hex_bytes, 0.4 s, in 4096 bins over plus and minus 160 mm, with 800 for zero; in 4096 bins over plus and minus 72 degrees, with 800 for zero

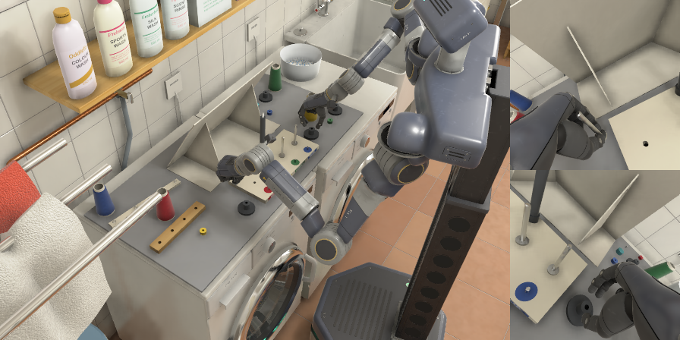R 205 1166 1436, 0 100 0, -90 0 43, 32, tips 15 24 125, 24 70 126, 6 71 126, -10 40 66, -21 39 60. L -62 1147 1140, 7 98 20, 82 6 -56, 0, tips 15 -38 124, 16 -56 125, 6 -45 63, -10 -42 56, -22 -42 51. Base. Camera 1229, 0 70 72, 100 0 0

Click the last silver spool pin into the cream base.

7FC800801800800800AB8800800800800800800800800800800800800800800800A6D9368E37CE8058E6FF3800800800800800800800800800800800800800800800800800800
